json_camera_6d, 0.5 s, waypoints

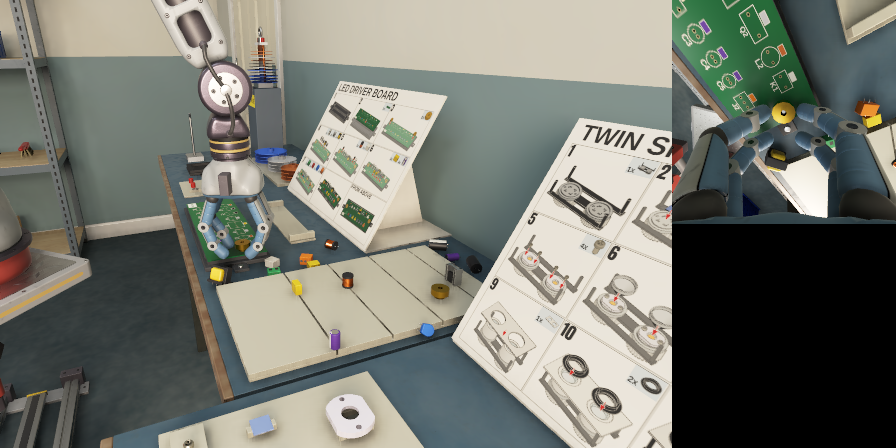R -161 35 733, 1 93 37, 100 1 -4, 28, tips 18 -22 146, 18 22 147, -18 21 146, -18 -21 147. Base. Camera 339, 0 -93 -37
{"arm": {"position": [-0.161, 0.035, 0.733], "rotation": [0.044, -0.371, 0.928, 0.999, 0.011, -0.043], "gripper": 0.028, "thumb": [0.018, -0.022, 0.146], "index": [0.018, 0.022, 0.147], "middle": [-0.018, 0.021, 0.146], "ring": [-0.018, -0.021, 0.147]}, "base": [0.000, 0.000, 0.000]}

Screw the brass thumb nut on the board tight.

{"arm": {"position": [-0.144, 0.032, 0.743], "rotation": [-0.907, -0.150, 0.393, 0.421, -0.337, 0.842], "gripper": 0.027, "thumb": [0.018, -0.022, 0.146], "index": [0.018, 0.022, 0.147], "middle": [-0.018, 0.021, 0.146], "ring": [-0.018, -0.021, 0.147]}, "base": [0.000, 0.000, 0.000]}
